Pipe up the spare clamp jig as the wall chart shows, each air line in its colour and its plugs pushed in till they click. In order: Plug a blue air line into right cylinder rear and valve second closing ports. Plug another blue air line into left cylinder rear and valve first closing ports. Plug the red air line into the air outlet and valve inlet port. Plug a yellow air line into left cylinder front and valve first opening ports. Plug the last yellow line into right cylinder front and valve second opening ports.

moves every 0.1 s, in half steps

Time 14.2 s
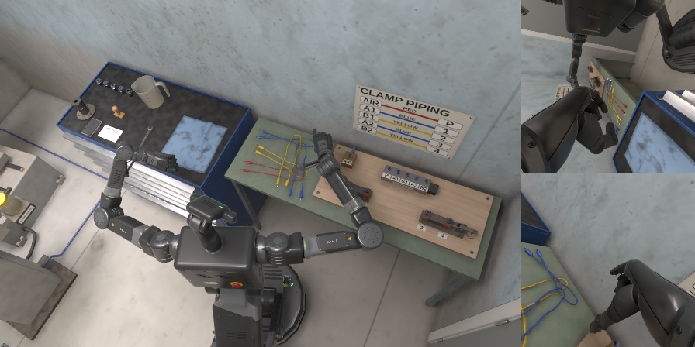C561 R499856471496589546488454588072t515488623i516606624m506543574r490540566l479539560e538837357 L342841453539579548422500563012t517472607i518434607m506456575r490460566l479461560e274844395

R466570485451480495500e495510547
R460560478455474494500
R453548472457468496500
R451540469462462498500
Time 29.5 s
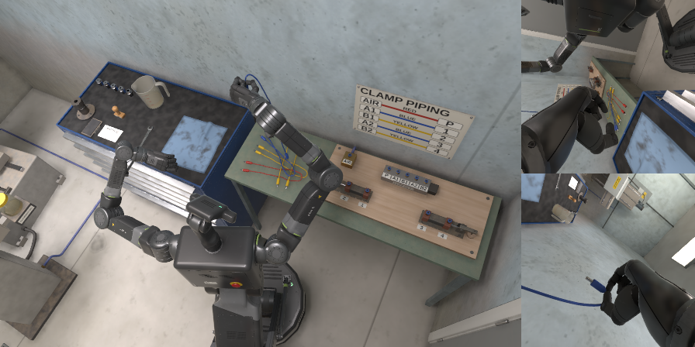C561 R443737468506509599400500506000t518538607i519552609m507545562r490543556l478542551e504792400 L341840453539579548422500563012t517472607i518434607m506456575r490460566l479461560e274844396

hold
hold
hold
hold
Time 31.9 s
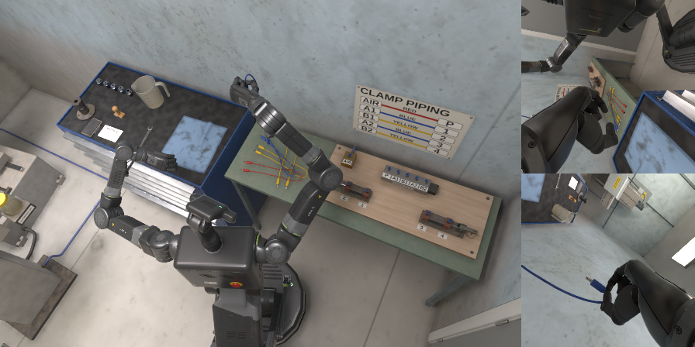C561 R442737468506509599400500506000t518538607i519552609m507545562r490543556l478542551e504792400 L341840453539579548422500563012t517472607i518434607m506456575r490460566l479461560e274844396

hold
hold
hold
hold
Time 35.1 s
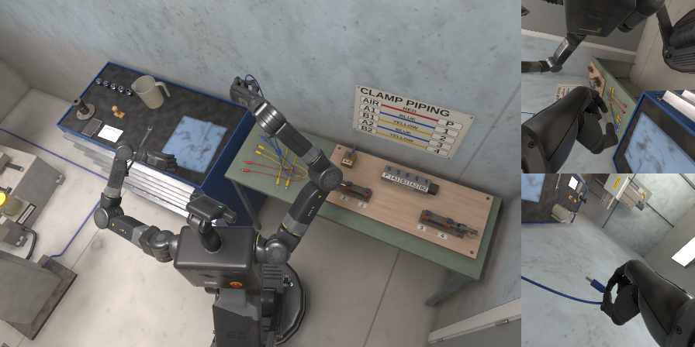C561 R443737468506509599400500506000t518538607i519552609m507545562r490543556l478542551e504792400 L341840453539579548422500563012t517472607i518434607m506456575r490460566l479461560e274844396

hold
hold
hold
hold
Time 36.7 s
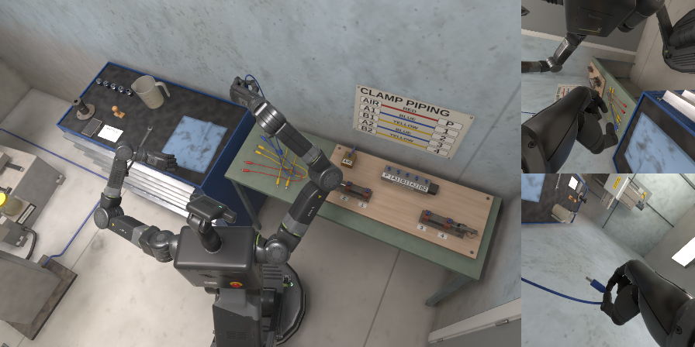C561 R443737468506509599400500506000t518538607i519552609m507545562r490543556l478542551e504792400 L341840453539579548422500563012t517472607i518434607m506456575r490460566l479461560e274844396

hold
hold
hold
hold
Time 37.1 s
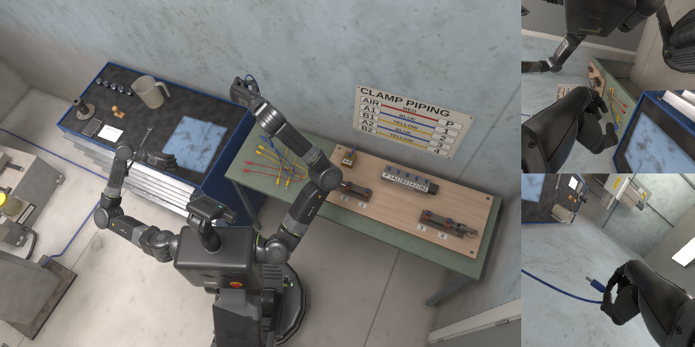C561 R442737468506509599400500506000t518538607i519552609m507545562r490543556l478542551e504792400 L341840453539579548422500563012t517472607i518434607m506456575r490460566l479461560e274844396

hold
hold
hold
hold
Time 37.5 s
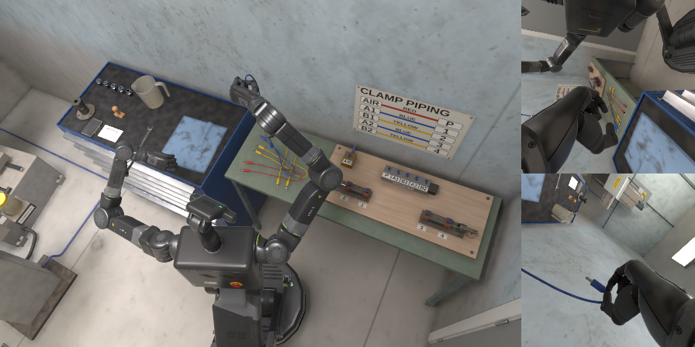C561 R442737468506509599400500506000t518538607i519552609m507545562r490543556l478542551e504792400 L341840453539579548422500563012t517472607i518434607m506456575r490460566l479461560e274844396

hold
hold
hold
hold
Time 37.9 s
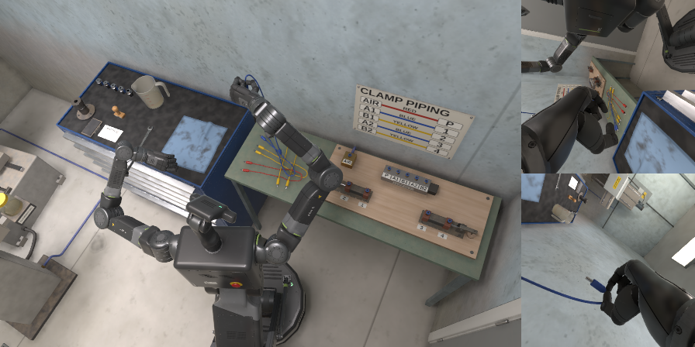C561 R443737468506509599400500506000t518538607i519552609m507545562r490543556l478542551e504792400 L341840453539579548422500563012t517472607i518434607m506456575r490460566l479461560e274844396

hold
hold
hold
hold
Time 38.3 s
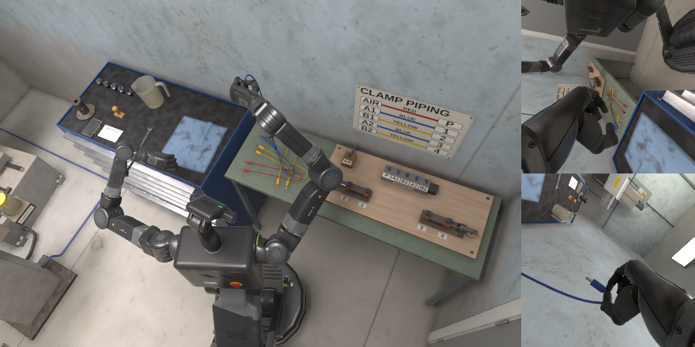C561 R442737468506509599400500506000t518538607i519552609m507545562r490543556l478542551e504792400 L341840453539579548422500563012t517472607i518434607m506456575r490460566l479461560e274844396

hold
hold
hold
hold
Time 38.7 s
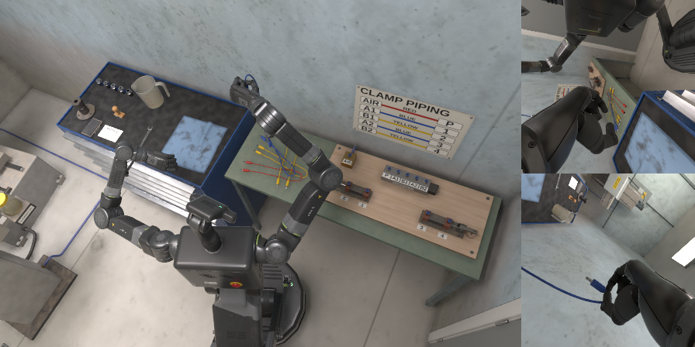C561 R442737468506509599400500506000t518538607i519552609m507545562r490543556l478542551e504792400 L341840453539579548422500563012t517472607i518434607m506456575r490460566l479461560e274844396

hold
hold
hold
hold
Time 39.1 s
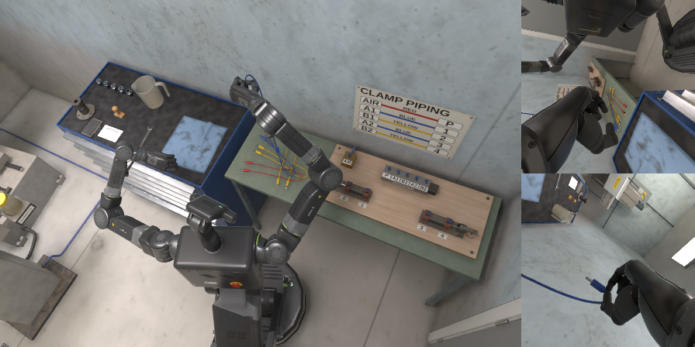C561 R442737468506509599400500506000t518538607i519552609m507545562r490543556l478542551e504792400 L341840453539579548422500563012t517472607i518434607m506456575r490460566l479461560e274844396

hold
hold
hold
hold
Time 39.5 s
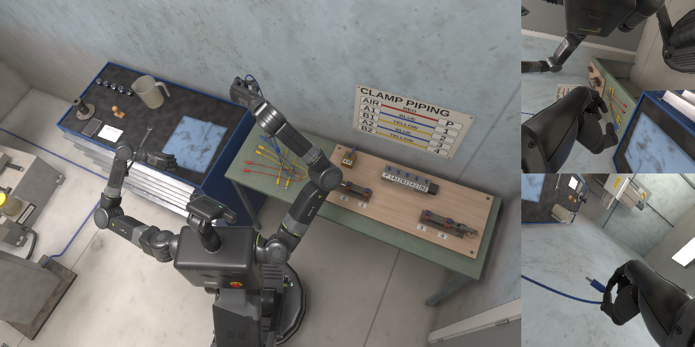C561 R443737468506509599400500506000t518538607i519552609m507545562r490543556l478542551e504792400 L341840453539579548422500563012t517472607i518434607m506456575r490460566l479461560e274844396

hold
hold
hold
hold
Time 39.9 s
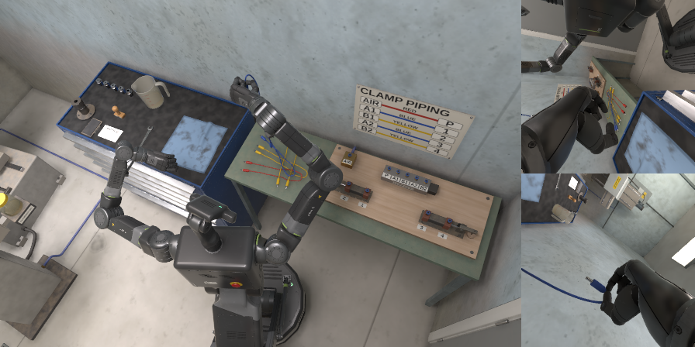C561 R442737468506509599400500506000t518538607i519552609m507545562r490543556l478542551e504792400 L341840453539579548422500563012t517472607i518434607m506456575r490460566l479461560e274844396

hold
hold
hold
hold
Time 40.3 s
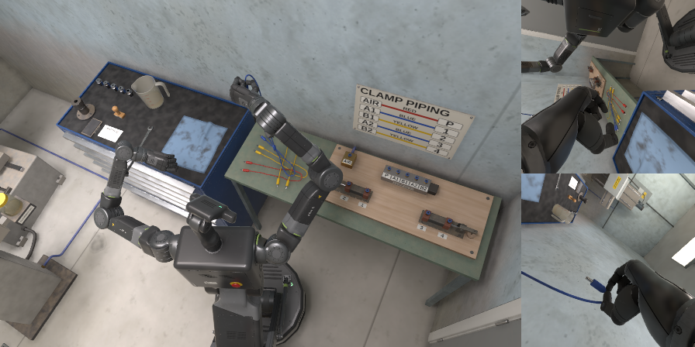C561 R442737468506509599400500506000t518538607i519552609m507545562r490543556l478542551e504792400 L341840453539579548422500563012t517472607i518434607m506456575r490460566l479461560e274844396

hold
hold
hold
hold
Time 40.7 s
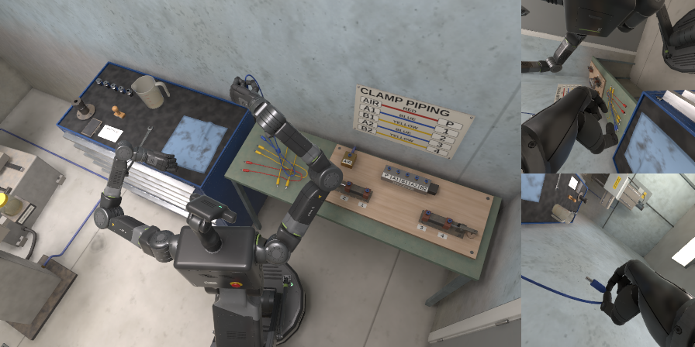C561 R442737468506509599400500506000t518538607i519552609m507545562r490543556l478542551e504792400 L341840453539579548422500563012t517472607i518434607m506456575r490460566l479461560e274844396

hold
hold
hold
hold
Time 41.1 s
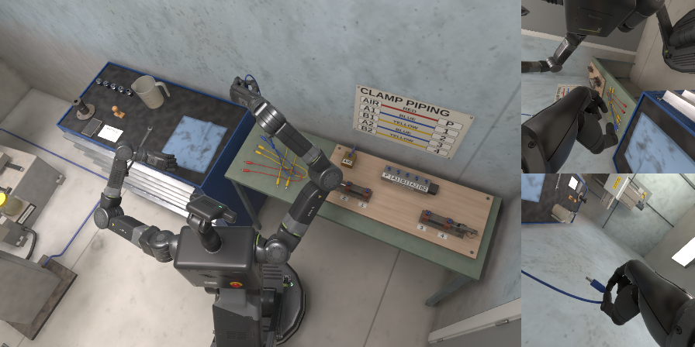C561 R442737468506509599400500506000t518538607i519552609m507545562r490543556l478542551e504792400 L341840453539579548422500563012t517472607i518434607m506456575r490460566l479461560e274844396

hold
hold
hold
hold
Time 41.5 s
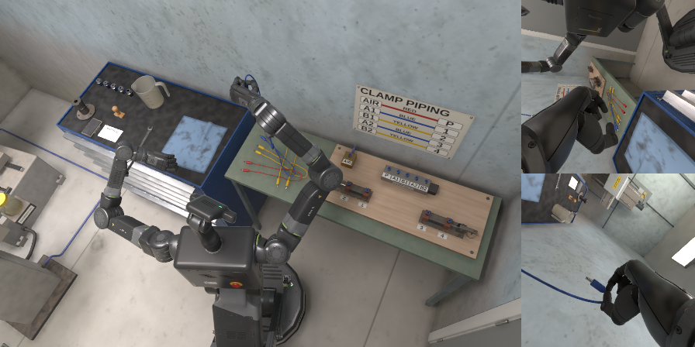C561 R442737468506509599400500506000t518538607i519552609m507545562r490543556l478542551e504792400 L341840453539579548422500563012t517472607i518434607m506456575r490460566l479461560e274844396

L504496498e495486494
Le491474489
Re503496494 Le488470483
Le490472485
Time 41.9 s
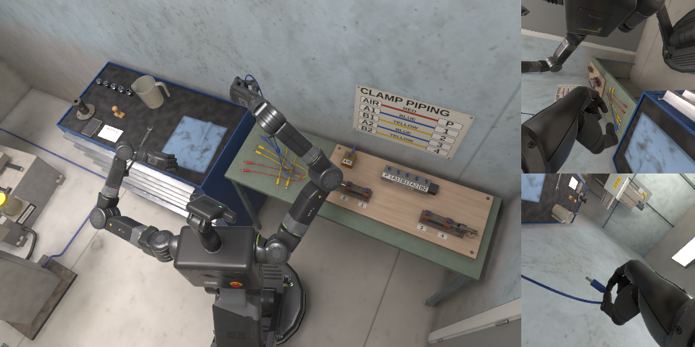C561 R442737468506509599400500506000t518538607i519552609m507545562r490543556l478542551e504792400 L342840453539579548422500563012t517472607i518434607m506456575r490460566l479461560e272840394

Le490472483
Le493474487
L500498498
hold
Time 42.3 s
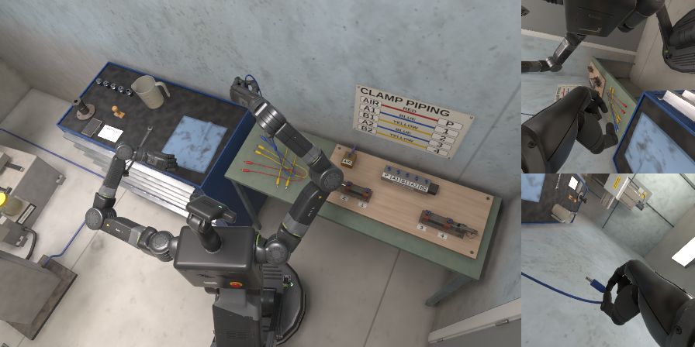C561 R443737468506509599400500506000t518538607i519552609m507545562r490543556l478542551e504791400 L342840453539579548422500563012t517472607i518434607m506456575r490460566l479461560e271835391

hold
hold
hold
hold
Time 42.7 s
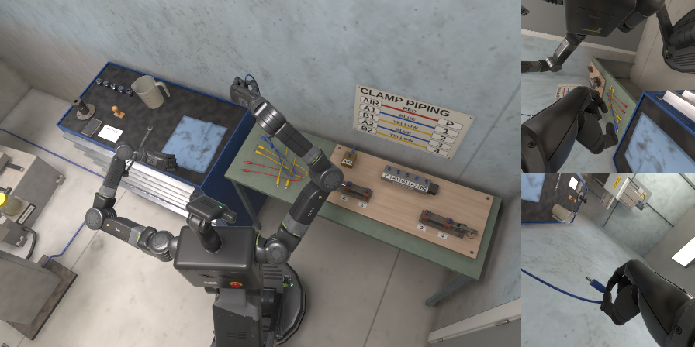C561 R442737468506509599400500506000t518538607i519552609m507545562r490543556l478542551e504791400 L341840453539579548422500563012t517472607i518434607m506456575r490460566l479461560e271835391

hold
R502502498496502498500 L512502497
R500508498492502499500 L524506496502498500500
R500516498486500501500 L541510492502494500500
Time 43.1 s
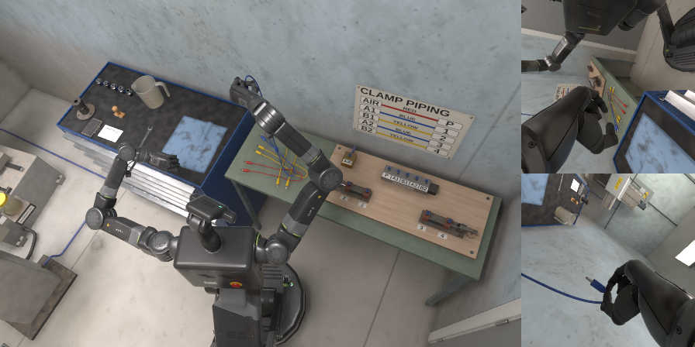C561 R442738468507513599400500507000t518538607i519552609m507545562r490543556l478542551e504791400 L345841453538578549421500562012t517472607i518434607m506456575r490460566l479461560e271836391

R502524498480500502500 L559512490504490498500
R504532498474500503500 L577514486506490497500e507498513
R502536498468500503500 L587516485506488497500e510498519
R502540498466500503500 L591518485506488497500e515502529
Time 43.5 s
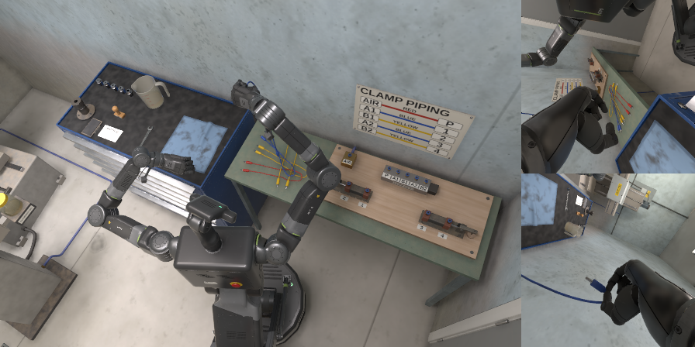C561 R442747468507533594400500507000t518538607i519552609m507545562r490543556l478542551e502790400 L361845451535576555416499555012t517472607i518434607m506456575r490460566l479461560e272836394

R502540498466500501500 L591520485506488497500e519502534
R502540500466500501500 L589520485506486497500e524502540
R502538500466500503500 L591518485506486495500e531498545
R502536500470500503500 L593520485506488495500
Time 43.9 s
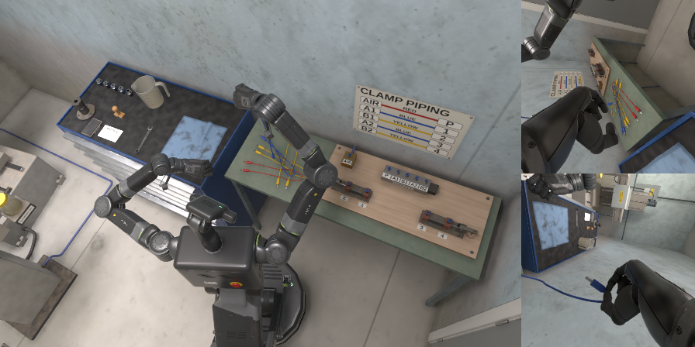C561 R442755468506553585400500507000t518539607i519552609m507545562r490543556l478542551e500789402 L378849449531574560412498548012t517472607i518434607m506456575r490460566l479461560e278836403

R502528498476500502500 L591518485508488497500
R502520498484500502500 L591520485508488497500
R500512498490500501500 L591518485508488497500
L591518485506486497500
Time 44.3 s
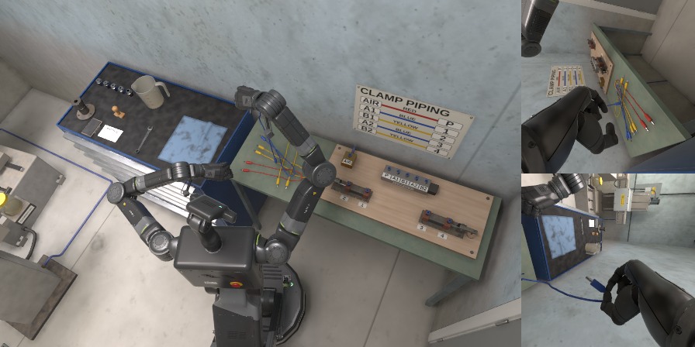C561 R442761468505564577400500507000t518538607i519552609m507545562r490543556l478542551e498790403 L397854447527570566408498540012t517472607i518434607m506456575r490460566l479461560e289836416

L591518485506486495500
L591520485506488495500
L589520485508488497500
L589518487508486497500
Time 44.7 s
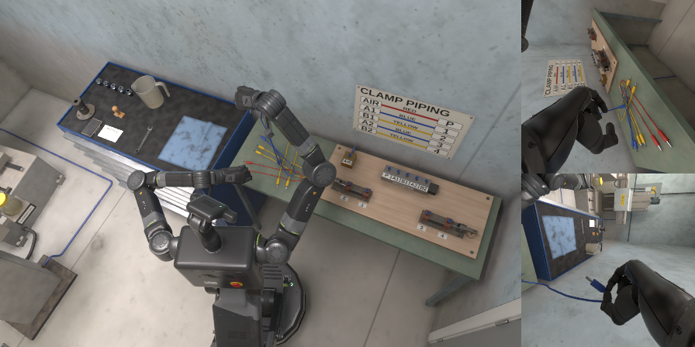C561 R443761468505564577400500507000t518538607i519552609m507545562r490543556l478542551e498789403 L416858445522567571405498531012t517472607i518434607m506456575r490460566l479461560e308839430

L591520487506486497500e611514543
L589520487506486497500
L587518487508488497500
L579516486506490497500
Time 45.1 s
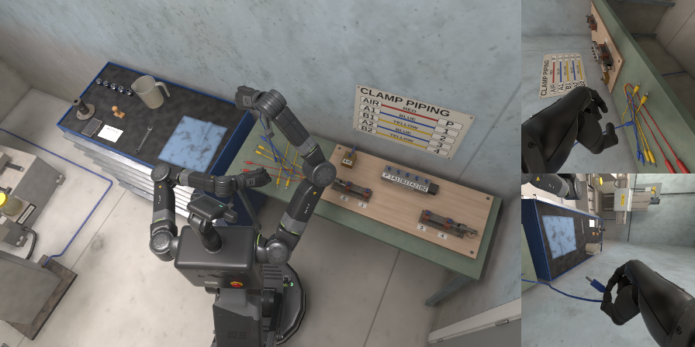C561 R443761468505564577400500507000t518538607i519552609m507545562r490543556l478542551e498790403 L436863443516564575402499521012t517472607i518434607m506456575r490460566l479461560e332842437

L567514487506490497500
L545510492504492498500
L527506493
L510502497502498500500
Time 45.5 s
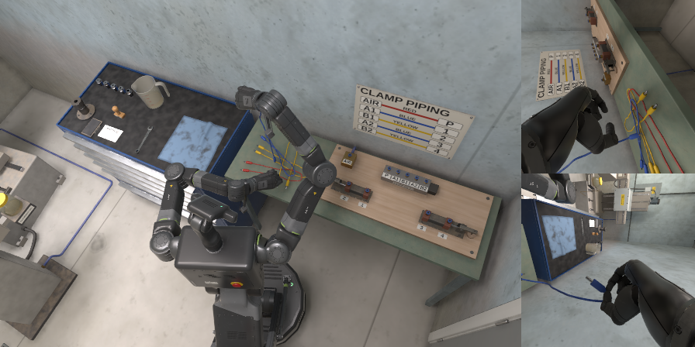C561 R443761467505564577400500507000t518538607i519552609m507545562r490543556l478542551e498790403 L447865441512562577401500516012t517472607i518434607m506456575r490460566l479461560e346845438

hold
hold
hold
hold
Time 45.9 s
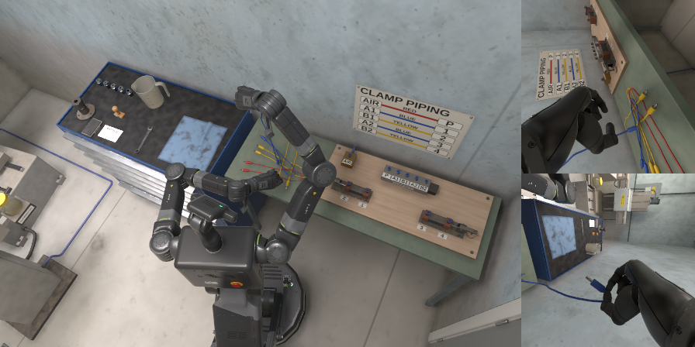C561 R443761468505564577400500507000t518538607i519552609m507545562r490543556l478542551e498790403 L447865441512562578401499515012t517472607i518434607m506456575r490460566l479461560e347845438

hold
R496498496
R494498497 L496498498
R494496499
